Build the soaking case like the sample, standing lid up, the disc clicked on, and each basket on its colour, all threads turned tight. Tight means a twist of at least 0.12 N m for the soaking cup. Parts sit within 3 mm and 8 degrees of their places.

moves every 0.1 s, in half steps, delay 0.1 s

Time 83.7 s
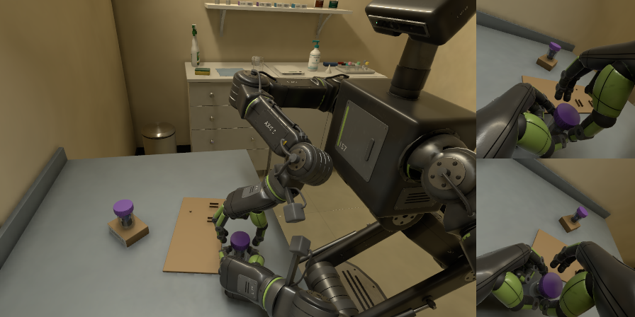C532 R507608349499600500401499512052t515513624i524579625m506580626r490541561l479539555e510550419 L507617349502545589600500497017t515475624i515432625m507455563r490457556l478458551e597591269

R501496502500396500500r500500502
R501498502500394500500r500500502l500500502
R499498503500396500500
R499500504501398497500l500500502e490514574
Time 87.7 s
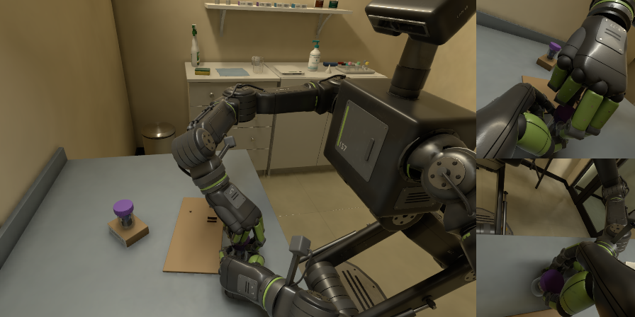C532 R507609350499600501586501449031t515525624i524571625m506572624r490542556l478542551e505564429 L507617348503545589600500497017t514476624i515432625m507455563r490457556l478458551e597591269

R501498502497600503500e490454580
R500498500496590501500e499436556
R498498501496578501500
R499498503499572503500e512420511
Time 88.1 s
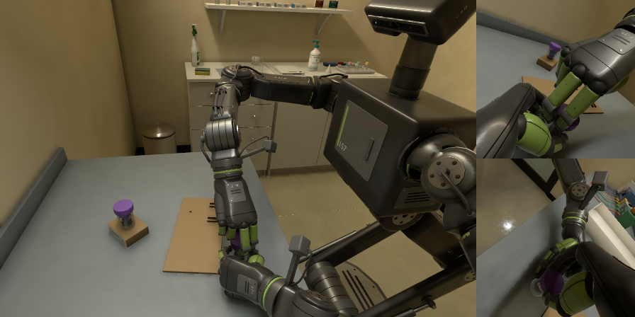C532 R507609350499600500525501403031t516525624i524571625m506572624r490542556l478542551e503555446 L507617348502545589600500497017t514476624i515432625m507455563r490457556l478458551e597591269

R501498502499570503500
R500498500498568501500e512450487
R498498501498566501500e500498489
R498496501498578501500e491538482
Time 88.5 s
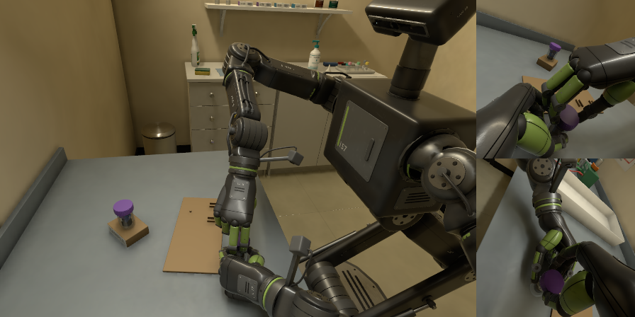C532 R507609350499600501475500403031t516525624i524571625m506572624r490542556l478542551e505540446 L507617348502545589600500497017t514475624i515432625m507455563r490457556l478458551e597591269

R497496499499592503500e494540460
R499494498497592503500
R499494498497578503500
R497494499499568503500
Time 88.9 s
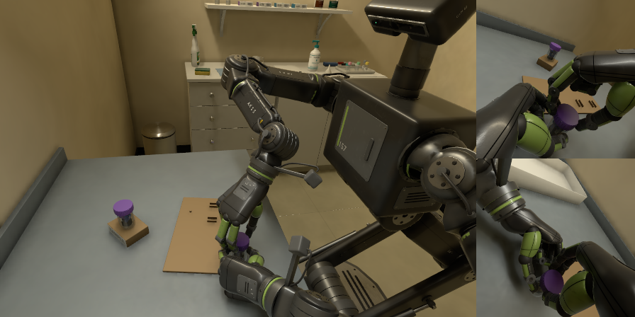C532 R507609350499600501423500436031t516525624i524571625m506572625r490542556l478542551e504546439 L507617348502545589600500497017t514475624i515432625m507455563r490457556l478458551e597591269

R497494499499564503500e512508443
R498494501499566503500e509540442
R498494501498566501500e510544445
R498494501498566501500
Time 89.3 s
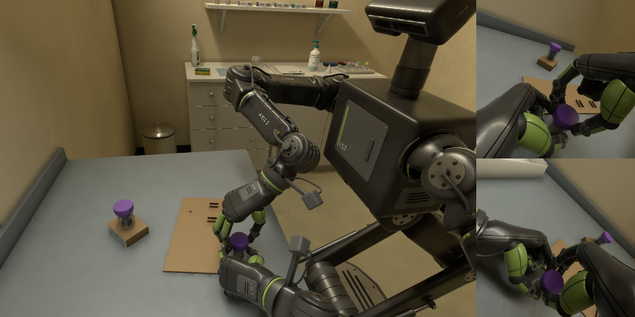C532 R507610350499600501402499479031t515525624i524570625m506572625r490542556l478542551e506550428 L507617348502545589600500497017t514475624i514431626m507455563r490457556l478458551e597591269

R501494502501564502500
R501494502501564502500e525496444
R501494502500566500500
R501498504500480500500i497484496m499481493r500501500e494502513 L501498502
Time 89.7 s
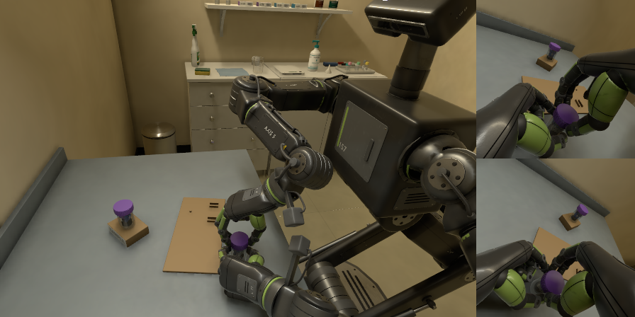C532 R507610350499600501402499520031t512525624i524569625m506572625r490542556l478542551e510554416 L507617348503545589600500497016t514474624i514431626m507455563r490457556l478458551e597591269

hold
Rt509537485i497484495
hold
R502498499
